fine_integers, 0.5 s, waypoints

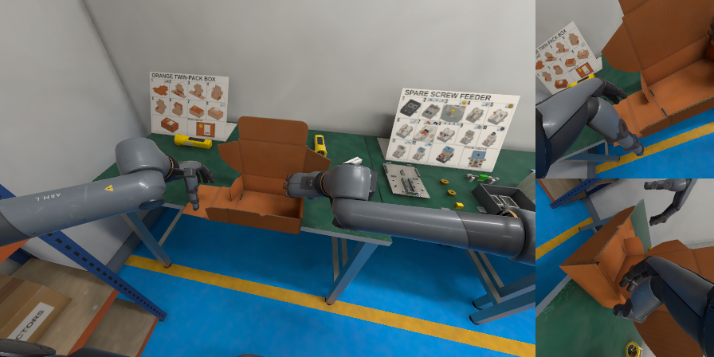R 567 -27 892, 57 -11 -81, 13 99 -4, 36, tips 16 21 124, 26 73 125, 6 73 124, -15 74 121. L 501 269 924, -1 -15 -99, -100 -5 2, 91, tips 17 7 124, 28 -100 125, 6 -101 124, -17 -101 121. Base. Head 9 43. Camera 132 13 1353, 72 12 -68, 16 -99 0
56689,-2696,89214,1478,25171,-1027,3625,1638,2056,12384,2593,7328,12473,560,7334,12432,-1497,7361,12105,50061,26900,92364,21896,-20809,1427,9135,1713,714,12368,2850,-10041,12468,560,-10100,12437,-1741,-10052,12086,0,0,0,1588,7498

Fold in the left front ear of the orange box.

56232,2672,90306,5295,27620,-400,4826,1634,1230,12394,2662,8168,12482,560,8187,12442,-1564,8210,12114,50480,26253,89802,22154,-20557,1440,9133,1700,747,12364,2881,-10057,12434,560,-10079,12438,-1766,-10029,12090,-3,0,-2,1617,7494
